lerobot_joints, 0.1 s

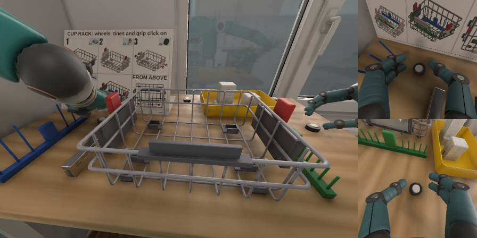R joints 8 76 -7 68 133 -77 -23, 391 -501 45, 31 72 -62, 95 -23 21, 46, tips 0 -31 145, 12 31 147, -12 31 147. L joints 103 36 -117 97 -149 62 20, 610 108 49, 78 10 -61, -3 -98 -19, 46, tips 0 32 145, 12 -31 146, -12 -31 146. Torso joints 475. Base. Head -16 31. Camera 194 -25 231, 82 -24 -51, -28 -96 0
{"right_j1.pos": 8.1, "right_j2.pos": 76.0, "right_j3.pos": -7.0, "right_j4.pos": 67.7, "right_j5.pos": 133.2, "right_j6.pos": -77.4, "right_j7.pos": -23.2, "right_grip.pos": 36, "right_thumb_x.pos": 0.0, "right_thumb_y.pos": -31.4, "right_thumb_z.pos": 145.2, "right_index_x.pos": 11.5, "right_index_y.pos": 31.2, "right_index_z.pos": 146.6, "right_middle_x.pos": -11.5, "right_middle_y.pos": 31.2, "right_middle_z.pos": 146.8, "left_j1.pos": 103.0, "left_j2.pos": 36.0, "left_j3.pos": -117.1, "left_j4.pos": 97.1, "left_j5.pos": -148.9, "left_j6.pos": 62.4, "left_j7.pos": 20.4, "left_grip.pos": 36, "left_thumb_x.pos": 0.0, "left_thumb_y.pos": 31.9, "left_thumb_z.pos": 144.9, "left_index_x.pos": 11.5, "left_index_y.pos": -30.8, "left_index_z.pos": 146.2, "left_middle_x.pos": -11.5, "left_middle_y.pos": -30.6, "left_middle_z.pos": 146.3, "t1.pos": 475.3, "forward.pos": 0.0, "left.pos": 0.0, "turn_left.pos": 0.0, "pan.pos": -16.4, "tilt.pos": 30.9}

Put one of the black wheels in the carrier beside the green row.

{"right_j1.pos": 9.3, "right_j2.pos": 74.6, "right_j3.pos": -8.1, "right_j4.pos": 66.0, "right_j5.pos": 132.3, "right_j6.pos": -77.7, "right_j7.pos": -24.0, "right_grip.pos": 36, "right_thumb_x.pos": 0.0, "right_thumb_y.pos": -31.1, "right_thumb_z.pos": 145.3, "right_index_x.pos": 11.5, "right_index_y.pos": 31.5, "right_index_z.pos": 146.4, "right_middle_x.pos": -11.5, "right_middle_y.pos": 31.7, "right_middle_z.pos": 146.8, "left_j1.pos": 102.1, "left_j2.pos": 34.8, "left_j3.pos": -118.3, "left_j4.pos": 94.9, "left_j5.pos": -149.6, "left_j6.pos": 60.7, "left_j7.pos": 20.9, "left_grip.pos": 36, "left_thumb_x.pos": 0.0, "left_thumb_y.pos": 32.1, "left_thumb_z.pos": 144.9, "left_index_x.pos": 11.5, "left_index_y.pos": -30.3, "left_index_z.pos": 146.2, "left_middle_x.pos": -11.5, "left_middle_y.pos": -30.5, "left_middle_z.pos": 146.3, "t1.pos": 474.7, "forward.pos": -0.2, "left.pos": -0.1, "turn_left.pos": 0.0, "pan.pos": -16.3, "tilt.pos": 30.9}
